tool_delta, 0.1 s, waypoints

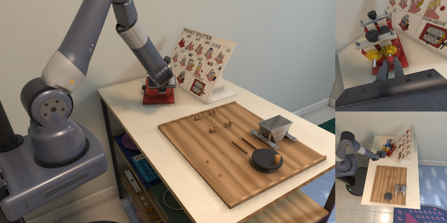R -39 479 1030, -2 60 80, 100 0 2, 17. Base. Camera 1423, -2 51 86, 100 3 0

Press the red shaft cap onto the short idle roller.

R505500508499498500484 B500499500
